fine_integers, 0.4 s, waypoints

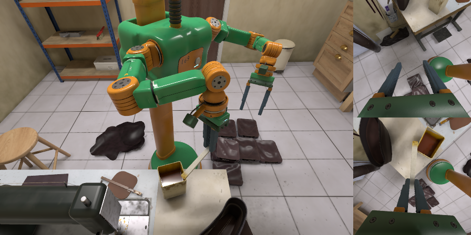R 384 -188 204, 8 -3 -100, -99 10 -8, 12. L 372 97 156, 17 -49 -86, -94 -34 1, 60. Camera 555 -475 647, -52 48 -71, 70 72 -3
38356,-18801,20404,-20758,22995,-1122,1209,37192,9730,15553,22583,-15821,6159,5958

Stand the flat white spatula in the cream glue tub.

37013,-21793,21078,-15208,25089,1798,0,37217,9716,15579,22598,-15833,6161,5958
